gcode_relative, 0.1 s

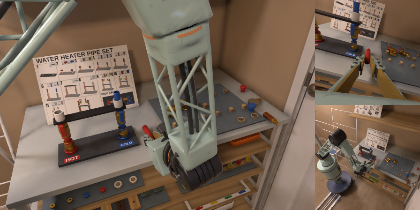R 690 -212 69, 62 62 -48, 74 -67 9, 21. Base. Camera 137 -496 623, 75 35 -55, 40 -92 -4

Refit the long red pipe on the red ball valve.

G91 G1 X-8.8 Y1.9 Z9.2 A-3.4 B-3.2 C4.3 S0.0
